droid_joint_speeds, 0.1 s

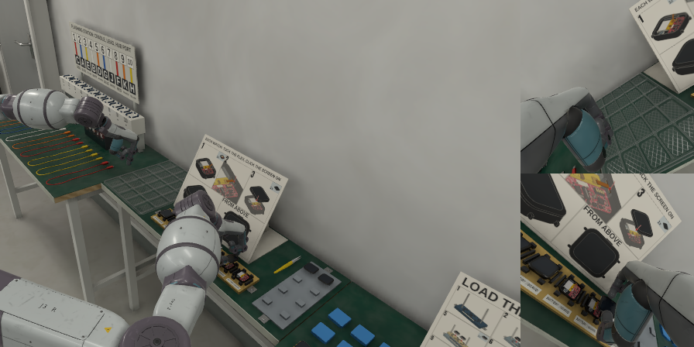R joints 110 50 -80 111 44 -76 49, 789 -192 46, 5 -21 -98, 98 20 1, 15, tips 24 33 133, 26 82 135, 8 55 85. L joints 96 82 -59 123 58 -71 56, 668 431 117, 0 0 -100, -98 -21 0, 0, tips 30 -54 100, 26 -60 154, 8 -54 93. Torso joints 289. Base. Camera 303 -979 868, 51 71 -49, 83 -55 8

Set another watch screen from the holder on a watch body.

[-0.16, -0.17, 0.14, -0.03, 0.16, 0.14, 0.19, 0.90, 0.000, 0.000, 0.000, 0.000, 0.000, 0.000, 0.000, 0.000, 0.000, -0.03, 0.00, -0.02, 0.00, -0.03, 0.02, 0.02, 1.00, 0.000, 0.000, 0.000, 0.000, 0.000, 0.000, 0.000, 0.000, 0.000, 0.018, 0.000, 0.000, 0.00]
